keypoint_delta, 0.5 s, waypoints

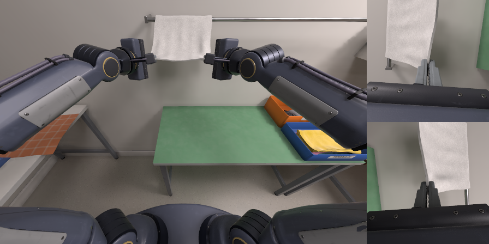R 91 158 493, -39 24 89, 0 -97 26, 3. L -116 158 493, 35 25 90, 0 96 -26, 3. Base. Head 0 45. Camera 623, 0 71 71, 100 0 0

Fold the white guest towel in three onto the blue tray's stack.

R498435446504528488504539491 L500435447500536482500530493 B500500500
